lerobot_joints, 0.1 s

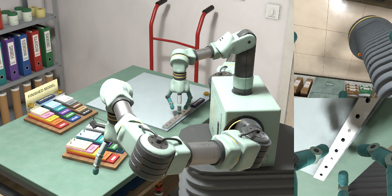R joints 77 117 -81 135 -119 101 21, 177 -500 906, 0 0 -100, -82 57 0, 50, tips 0 -33 147, 28 16 146, -28 17 146. L joints 109 37 -86 111 -113 122 -56, 427 150 1050, 0 0 -100, 0 -100 0, 142, tips 0 82 147, 71 -41 147, -71 -41 147. Torso joints 310. Base. Camera 369 1353 1840, -2 -90 -43, -100 3 -1
{"right_j1.pos": 76.7, "right_j2.pos": 117.4, "right_j3.pos": -80.5, "right_j4.pos": 134.9, "right_j5.pos": -118.8, "right_j6.pos": 101.2, "right_j7.pos": 21.3, "right_grip.pos": 35, "right_thumb_x.pos": 0.0, "right_thumb_y.pos": -33.2, "right_thumb_z.pos": 146.6, "right_index_x.pos": 28.4, "right_index_y.pos": 16.2, "right_index_z.pos": 146.4, "right_middle_x.pos": -28.3, "right_middle_y.pos": 16.8, "right_middle_z.pos": 146.2, "left_j1.pos": 108.5, "left_j2.pos": 36.6, "left_j3.pos": -85.6, "left_j4.pos": 111.2, "left_j5.pos": -112.7, "left_j6.pos": 122.4, "left_j7.pos": -55.6, "left_grip.pos": 100, "left_thumb_x.pos": 0.0, "left_thumb_y.pos": 82.0, "left_thumb_z.pos": 146.6, "left_index_x.pos": 71.1, "left_index_y.pos": -41.0, "left_index_z.pos": 146.5, "left_middle_x.pos": -71.1, "left_middle_y.pos": -41.0, "left_middle_z.pos": 146.5, "t1.pos": 309.5, "forward.pos": 0.0, "left.pos": 0.0, "turn_left.pos": 0.0}

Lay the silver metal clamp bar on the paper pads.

{"right_j1.pos": 76.7, "right_j2.pos": 117.5, "right_j3.pos": -81.1, "right_j4.pos": 134.9, "right_j5.pos": -118.9, "right_j6.pos": 100.6, "right_j7.pos": 21.4, "right_grip.pos": 37, "right_thumb_x.pos": 0.0, "right_thumb_y.pos": -33.6, "right_thumb_z.pos": 146.5, "right_index_x.pos": 29.4, "right_index_y.pos": 16.6, "right_index_z.pos": 146.3, "right_middle_x.pos": -29.2, "right_middle_y.pos": 17.5, "right_middle_z.pos": 146.1, "left_j1.pos": 108.5, "left_j2.pos": 36.5, "left_j3.pos": -85.7, "left_j4.pos": 111.0, "left_j5.pos": -112.7, "left_j6.pos": 122.4, "left_j7.pos": -55.7, "left_grip.pos": 100, "left_thumb_x.pos": 0.0, "left_thumb_y.pos": 82.0, "left_thumb_z.pos": 146.6, "left_index_x.pos": 71.1, "left_index_y.pos": -41.0, "left_index_z.pos": 146.5, "left_middle_x.pos": -71.1, "left_middle_y.pos": -41.0, "left_middle_z.pos": 146.5, "t1.pos": 309.6, "forward.pos": 0.1, "left.pos": 0.1, "turn_left.pos": 0.0}
